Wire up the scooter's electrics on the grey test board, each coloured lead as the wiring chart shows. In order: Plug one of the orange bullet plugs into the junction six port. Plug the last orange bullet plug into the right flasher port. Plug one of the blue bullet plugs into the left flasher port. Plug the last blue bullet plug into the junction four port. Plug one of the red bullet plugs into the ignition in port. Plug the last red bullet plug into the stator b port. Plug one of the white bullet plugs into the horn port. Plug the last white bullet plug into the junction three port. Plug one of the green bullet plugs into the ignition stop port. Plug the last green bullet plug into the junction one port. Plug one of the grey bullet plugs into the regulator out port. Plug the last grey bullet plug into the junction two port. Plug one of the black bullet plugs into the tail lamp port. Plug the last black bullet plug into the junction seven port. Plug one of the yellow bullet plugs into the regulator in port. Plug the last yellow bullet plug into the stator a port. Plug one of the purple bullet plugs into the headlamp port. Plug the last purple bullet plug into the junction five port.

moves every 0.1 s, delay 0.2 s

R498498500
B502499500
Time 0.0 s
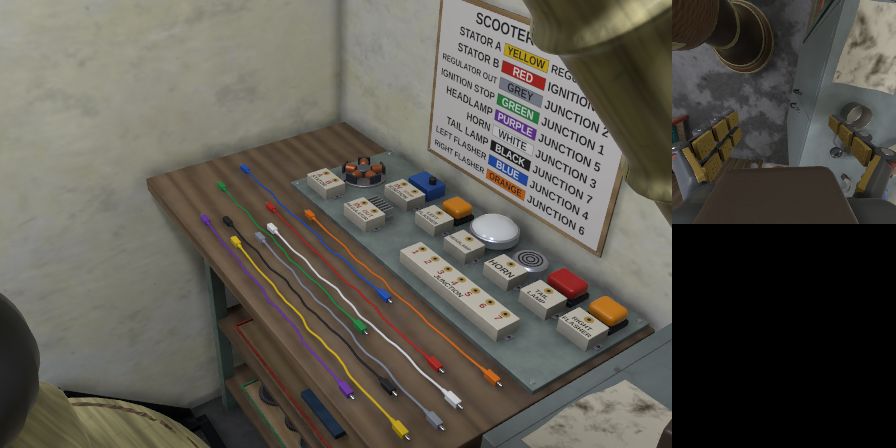C534 R564632322500600500571500571132e489489322

B507498500
B515496500
B523494500
B531491500
B538489500
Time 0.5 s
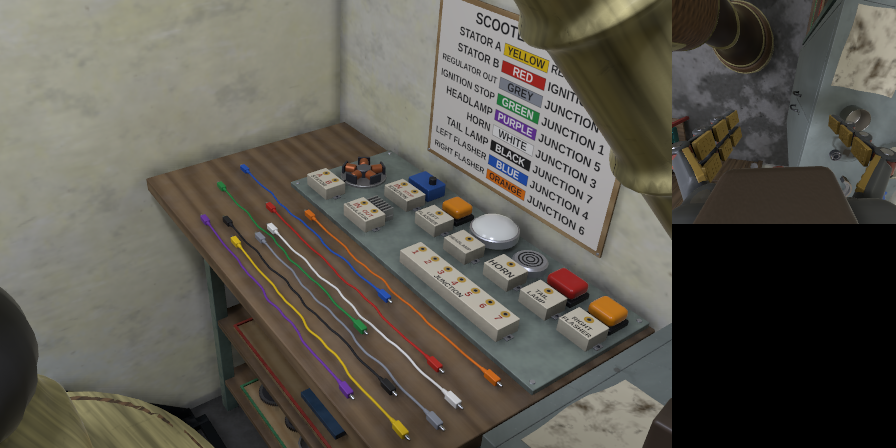C534 R561632326500600501571500571132e486489327

B543487500
B548486500
R500499499 B553485500
B556484500
B558483501
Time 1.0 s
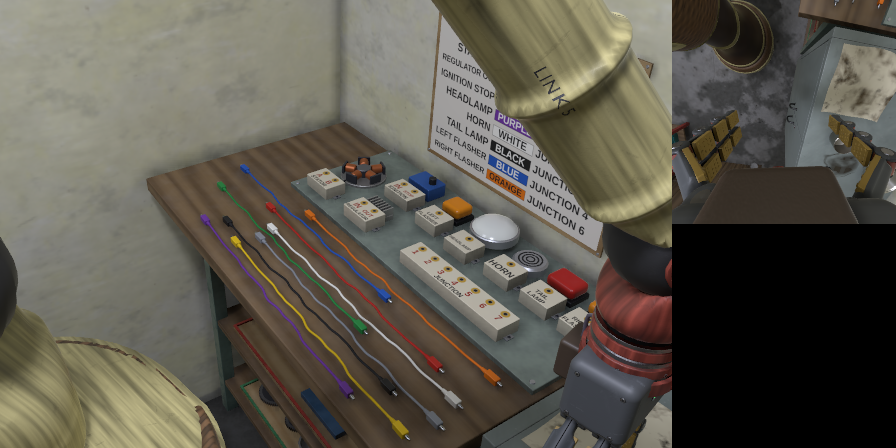C534 R549632347500600501571500571132e475489348

B559483501
B560483500
B558484500
B556484500
B552485500
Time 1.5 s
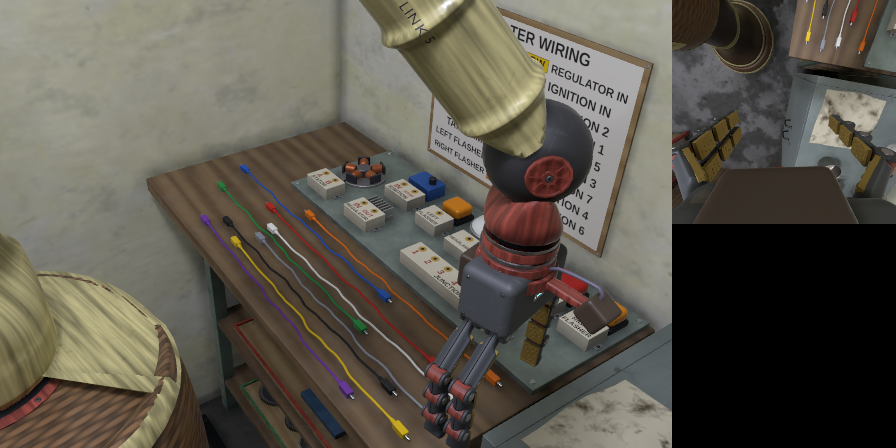C534 R534632375500600500571500571132e460489375

B548486500
B543488500
B537490500
B530492500
B522493500
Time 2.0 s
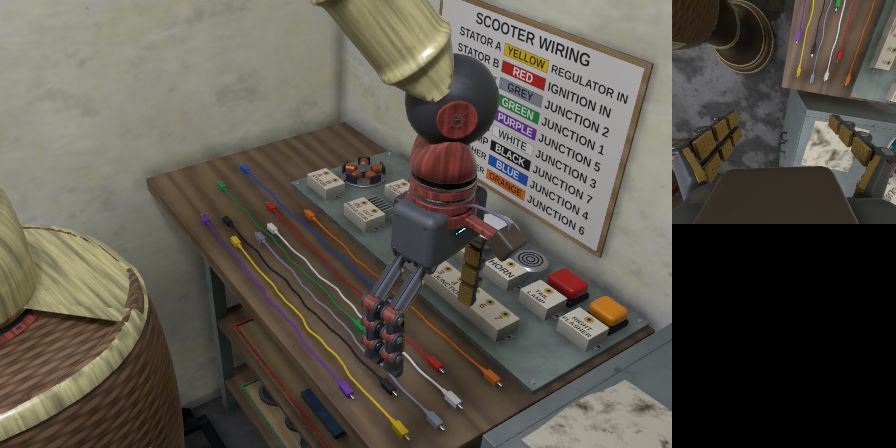C534 R522632397500600500571500571132e448489397

B514495500
B506498500
hold
hold
hold
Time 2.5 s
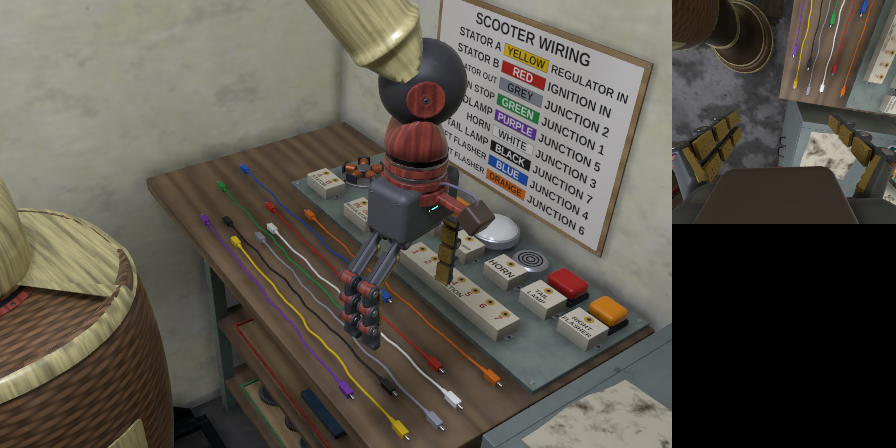C534 R518632403500600500571500571132e444489403

hold
hold
R503500509497503500460
R509503517494505500460
R517511530492504500460
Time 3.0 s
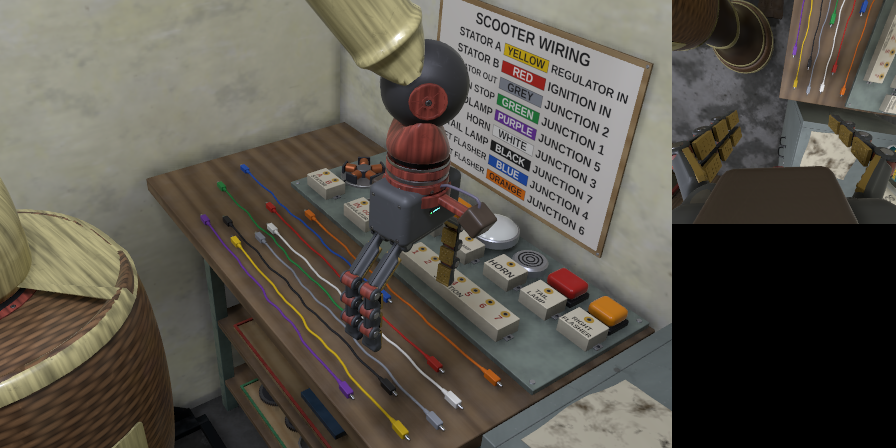C534 R519632403500600499572501570132e445490404

R522520539492502500500
R525526544493501500500
R525528543494501499460
R523529541495500497460
R522530539496500496460
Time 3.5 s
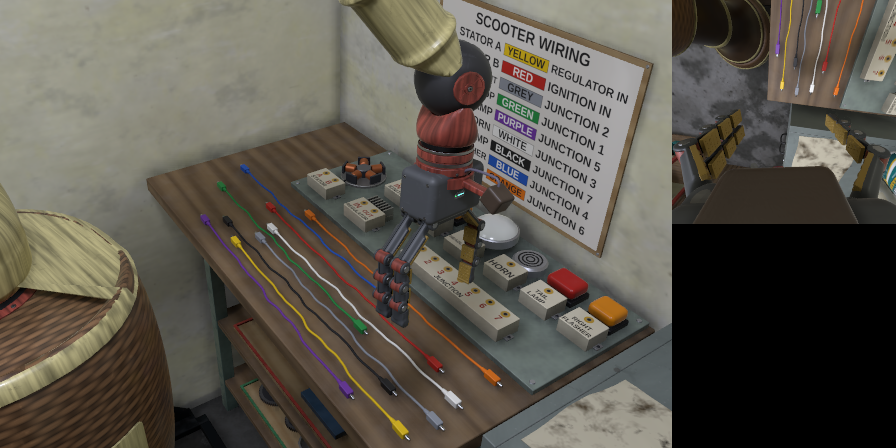C534 R531643423498599485575511565117e459501417

R522532538496501496460
R522534538496502495460
R522536537496502495460
R522538535496503494460
R521541530496504493460
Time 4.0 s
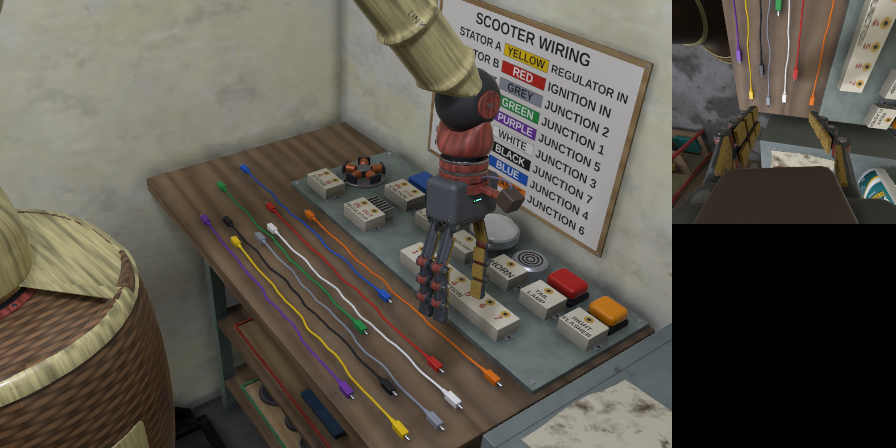C534 R543661443503597476577513562071e471520433

R519542525496506492460
R514536515496506493468
R508526506497505495500
R503513500
R500503498500501498500
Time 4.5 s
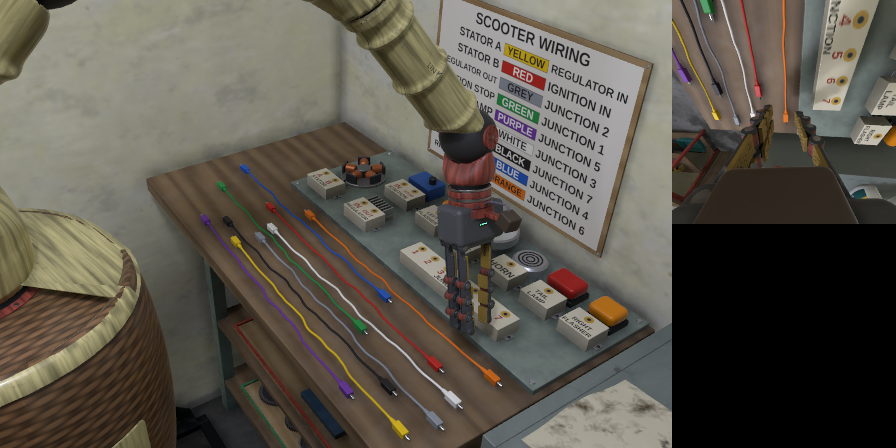C534 R552681454509594468584511553026e479540444

hold
hold
hold
hold
R498497501
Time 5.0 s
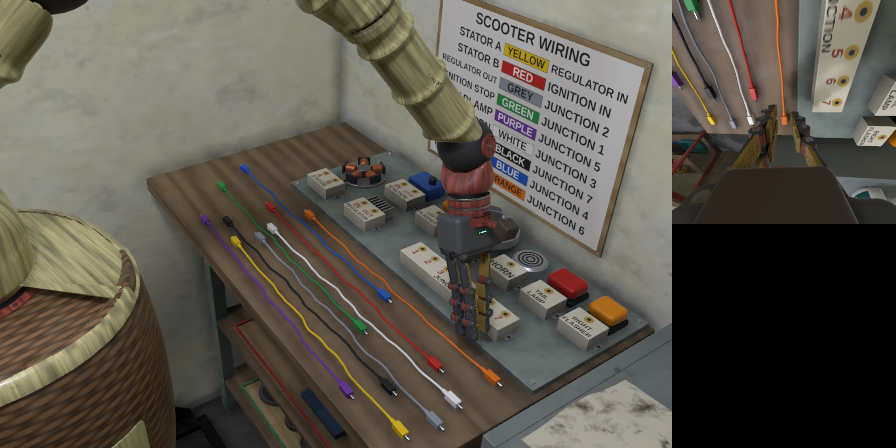C534 R552682453510594468585509553021e479542445

hold
hold
hold
hold
R506514484501499499500
R512528470501498499500
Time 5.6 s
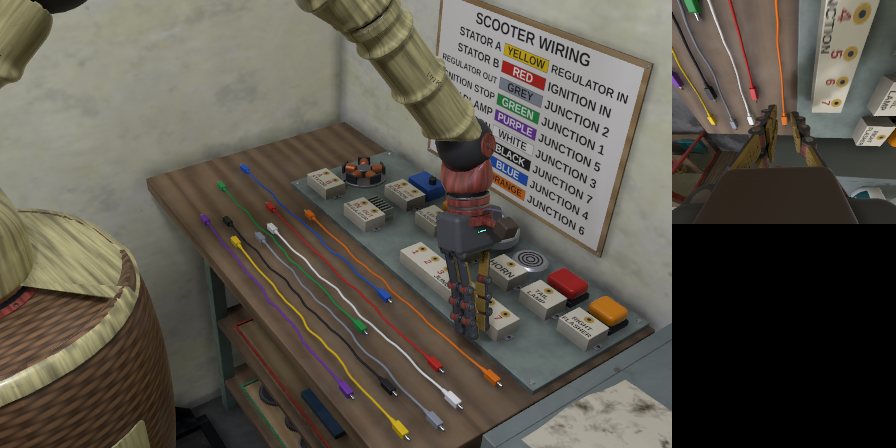C534 R552682453510594468585509553021e479541445

R510531469
R507520483
R502512493
R498507499
R498503500
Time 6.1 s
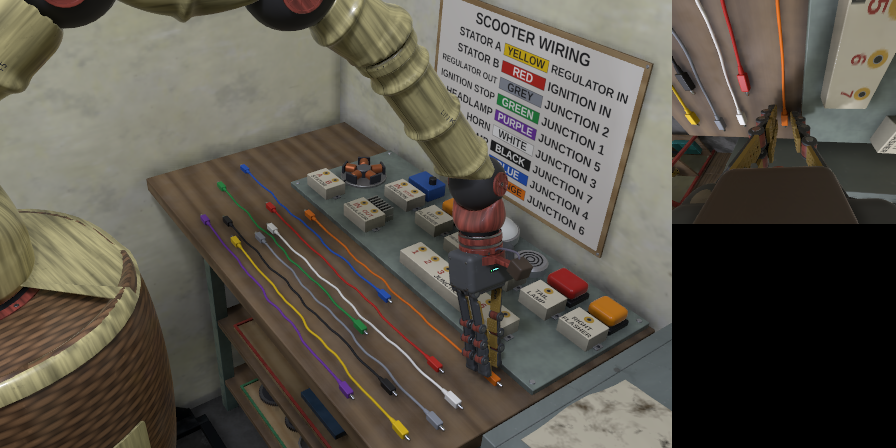C534 R557694443511594469584509554021e484550440

hold
R498503499500500500479
hold
hold
hold
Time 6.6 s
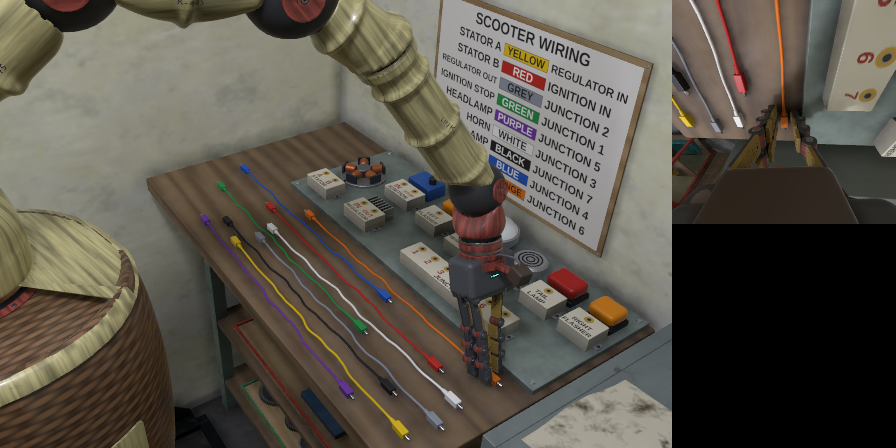C534 R557694443511594468584508554021e484551440

hold
hold
hold
hold
hold
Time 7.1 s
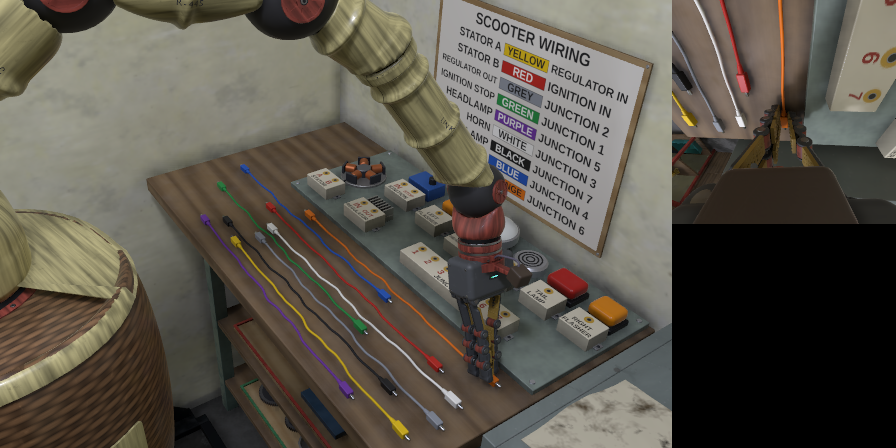C534 R556694443510594468584509554011e484551440

hold
hold
hold
R500491502501501496500
R500480503502502492500
R498471504504504488500
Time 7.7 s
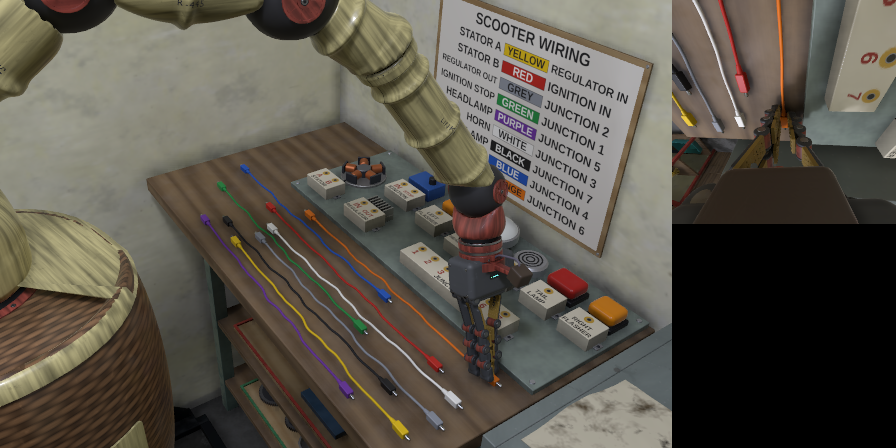C534 R556694443512594469584508554011e484550440

R496470504506507486500
R496472504509510486500
R497475504511511487500
R498478505513511489500
R498480506514510491500
